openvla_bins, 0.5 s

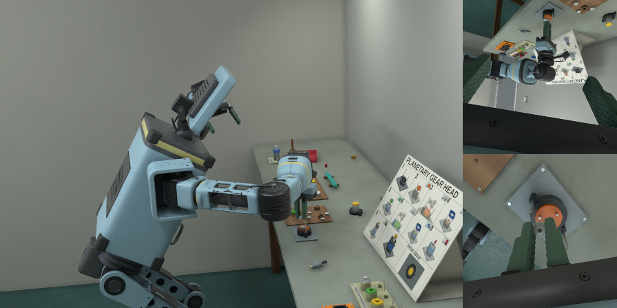R 251 220 1889, 8 95 30, 88 7 -47, 13. L -24 -114 2107, 49 74 -46, 85 -32 41, 110. Base. Camera 1645, -8 -95 -29

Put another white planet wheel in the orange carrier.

129 136 131 128 128 128 0 128 128 128 128 128 128 255 128 128 128
